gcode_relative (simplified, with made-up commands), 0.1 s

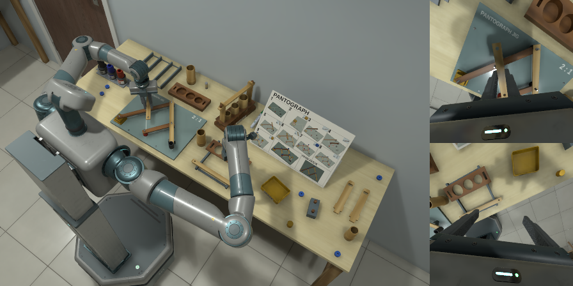R 389 -463 204, 0 0 -100, -50 -87 0, 128. L 479 135 88, 1 0 -100, 68 -73 1, 21. Base. Camera -244 -871 1534, 44 34 -83, 62 -78 0

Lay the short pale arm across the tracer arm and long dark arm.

T2 G91 G1 X-7.4 Y-2.4 Z-7.2 A0.0 B0.0 C0.0 S0.0
